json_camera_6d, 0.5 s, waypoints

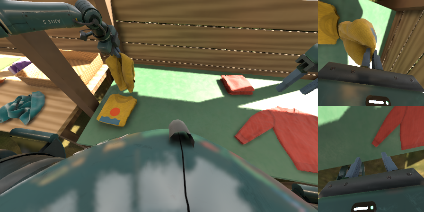R 419 -54 329, 1 57 82, 99 12 -9, 60. L -212 -271 555, 10 14 99, 19 -98 12, 7. Base. Head 9 54. Camera 570, 0 -58 -81
{"right": {"position": [0.419, -0.054, 0.329], "rotation": [0.154, -0.810, 0.566, 0.988, 0.123, -0.093], "gripper": 0.060}, "left": {"position": [-0.212, -0.271, 0.555], "rotation": [-0.978, -0.171, 0.119, 0.185, -0.975, 0.119], "gripper": 0.007}, "base": [0.000, 0.000, 0.000], "head": [0.150, 0.948]}

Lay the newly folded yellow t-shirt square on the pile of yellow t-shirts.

{"right": {"position": [0.419, -0.055, 0.329], "rotation": [0.154, -0.810, 0.566, 0.988, 0.123, -0.093], "gripper": 0.060}, "left": {"position": [-0.212, -0.256, 0.569], "rotation": [-0.978, -0.171, 0.116, 0.184, -0.977, 0.111], "gripper": 0.008}, "base": [0.000, 0.000, 0.000], "head": [0.149, 0.947]}
